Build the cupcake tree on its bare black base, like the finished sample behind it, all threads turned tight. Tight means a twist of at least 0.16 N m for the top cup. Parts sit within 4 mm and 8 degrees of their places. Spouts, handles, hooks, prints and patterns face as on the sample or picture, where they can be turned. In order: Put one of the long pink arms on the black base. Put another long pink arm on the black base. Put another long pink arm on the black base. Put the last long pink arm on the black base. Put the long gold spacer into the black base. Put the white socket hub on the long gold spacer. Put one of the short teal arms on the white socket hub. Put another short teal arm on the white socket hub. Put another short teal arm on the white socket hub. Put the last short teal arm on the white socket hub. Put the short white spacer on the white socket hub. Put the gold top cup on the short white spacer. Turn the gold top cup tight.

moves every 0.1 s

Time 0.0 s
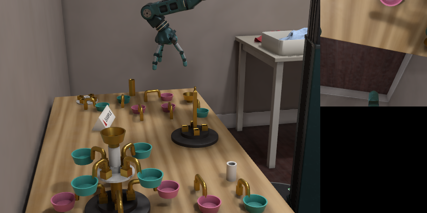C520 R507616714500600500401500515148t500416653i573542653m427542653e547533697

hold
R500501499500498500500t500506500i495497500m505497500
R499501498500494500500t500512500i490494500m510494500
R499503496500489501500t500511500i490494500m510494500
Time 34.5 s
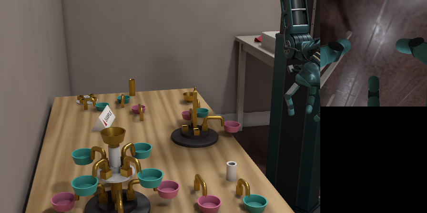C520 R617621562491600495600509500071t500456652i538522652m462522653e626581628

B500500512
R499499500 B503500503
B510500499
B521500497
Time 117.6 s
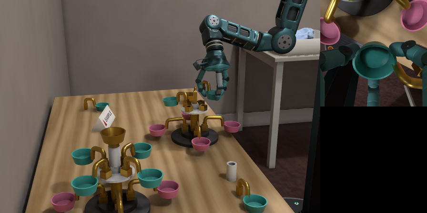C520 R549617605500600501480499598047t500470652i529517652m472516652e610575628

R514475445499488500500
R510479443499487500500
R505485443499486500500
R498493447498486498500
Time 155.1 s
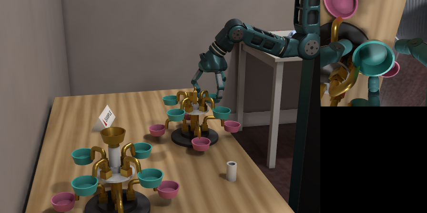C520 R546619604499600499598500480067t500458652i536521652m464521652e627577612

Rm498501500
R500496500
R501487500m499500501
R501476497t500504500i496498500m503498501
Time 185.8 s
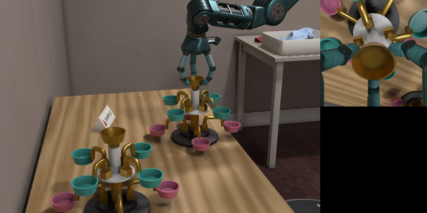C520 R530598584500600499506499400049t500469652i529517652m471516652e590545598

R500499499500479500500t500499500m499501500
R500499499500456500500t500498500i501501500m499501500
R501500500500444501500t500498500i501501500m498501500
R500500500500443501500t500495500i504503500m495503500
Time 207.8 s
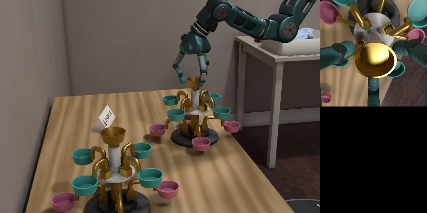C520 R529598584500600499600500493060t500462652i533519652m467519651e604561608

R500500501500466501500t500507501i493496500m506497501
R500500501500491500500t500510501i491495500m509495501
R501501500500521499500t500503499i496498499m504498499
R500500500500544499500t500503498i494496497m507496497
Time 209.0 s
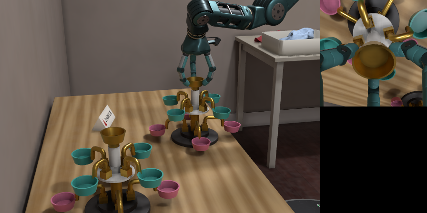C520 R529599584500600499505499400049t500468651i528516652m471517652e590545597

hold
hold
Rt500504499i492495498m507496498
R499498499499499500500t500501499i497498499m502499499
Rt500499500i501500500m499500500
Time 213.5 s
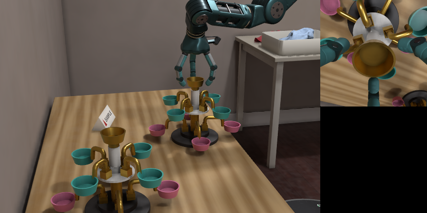C520 R529598584500600499505499400076t500454653i540523653m460523652e589543597

R500493500500496500500
R500490500500493500500
R500485500500490500500
R500480501500487500500
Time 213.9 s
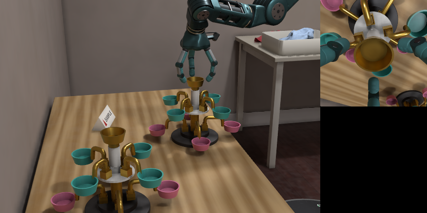C520 R529594584500600499515499401076t500454653i540523653m460523652e590545597

R500476501500484500500
R500473500500481500500
R500473500500481500500
R500473500500482500500
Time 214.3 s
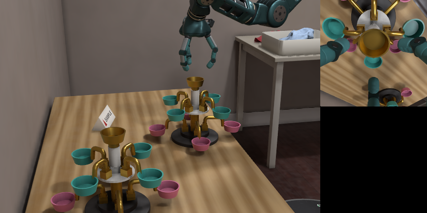C520 R529583584501600499539499408076t500454653i540523653m460523652e591546598

R500477500500484500500
R499480500500486500500
R500485500500489500500
R500490500500493500500
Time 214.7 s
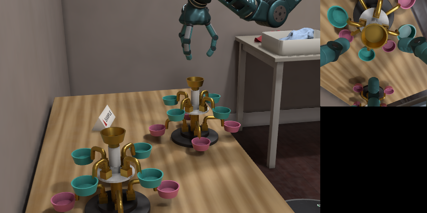C520 R529575584501600499556499417076t500454653i540523653m460523652e591546598

R500495500500496500500
R500497500
hold
hold
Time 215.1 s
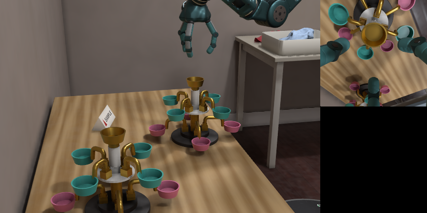C520 R529573584501600499560499420076t500454653i540523653m460523652e591546598

hold
hold
hold
hold
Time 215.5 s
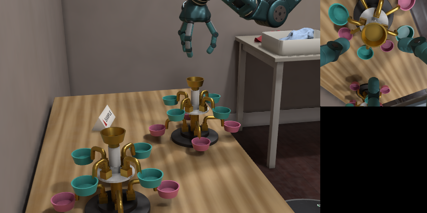C520 R529573584501600499560499420076t500454653i540523653m460523652e591546598

hold
hold
hold
hold
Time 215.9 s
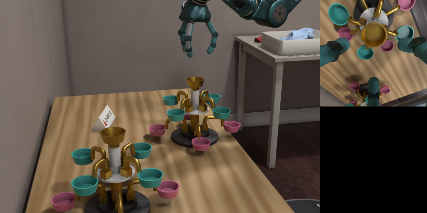C520 R529573584501600499560499420076t500454653i540523653m460523652e591546598

done
